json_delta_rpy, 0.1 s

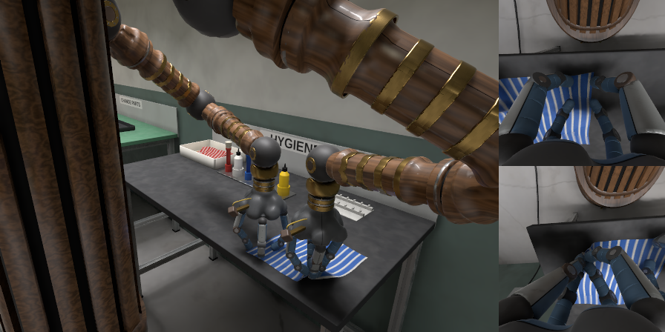R 355 -264 39, 0 0 -100, 75 66 0, 0, tips 0 0 179, 16 4 174, 3 10 169, -8 9 183. L 365 -78 19, 0 -1 -100, -68 73 0, 52, tips 0 35 179, 36 1 179, -1 -36 179, -36 0 179. Base. Camera -197 -595 529, 66 68 -33, 72 -69 2

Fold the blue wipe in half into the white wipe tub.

{"left": {"grip": 0.21, "thumb": {"thumb_x": 0.0, "thumb_y": -1.9, "thumb_z": 0.0}, "index": {"index_x": -2.3, "index_y": -0.5, "index_z": -0.3}, "middle": {"middle_x": 0.5, "middle_y": 2.9, "middle_z": -0.2}, "ring": {"ring_x": 2.9, "ring_y": 0.0, "ring_z": 0.0}}}
